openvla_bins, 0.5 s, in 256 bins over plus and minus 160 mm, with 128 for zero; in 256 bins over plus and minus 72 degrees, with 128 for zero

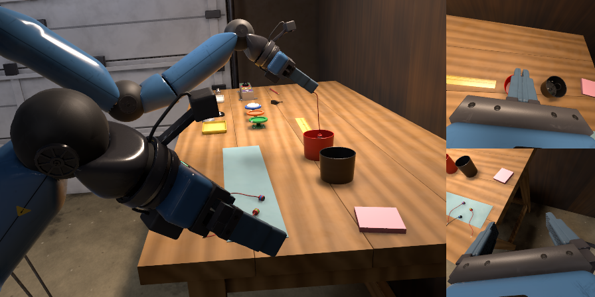R 25 84 437, 71 43 55, 49 25 -83, 94. L 224 -159 956, 83 54 13, -8 34 -94, 3. Camera 377, -8 -94 -33

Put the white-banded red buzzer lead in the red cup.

128 128 128 128 128 128 255 150 210 154 129 120 151 0
